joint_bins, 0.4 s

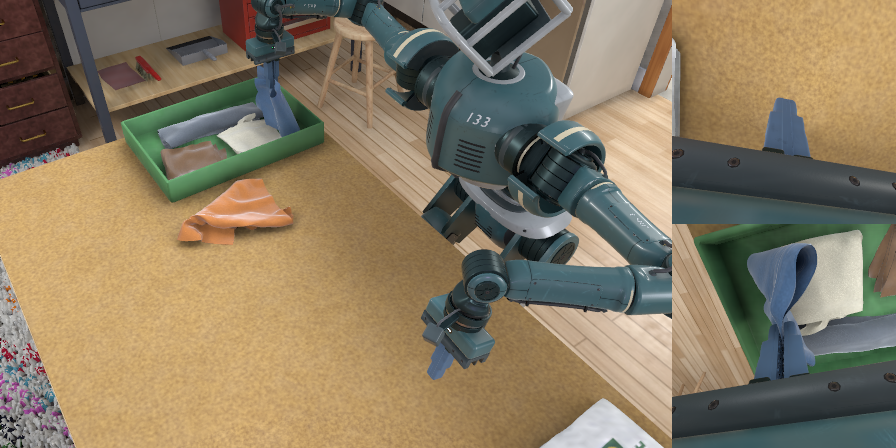R joints 87 103 -69 112 -83 105 -84, 290 -504 161, 2 0 -100, 100 7 2, 3. L joints 121 80 -115 116 -91 80 36, 428 372 119, 27 -1 -96, 0 -100 1, 0. Torso joints 278. Base. Camera 871 787 999, -37 -62 -69, -86 51 1

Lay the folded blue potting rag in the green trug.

120 110 124 114 122 133 132 4 128 128 128 128 128 128 128 9 128 128 128 128
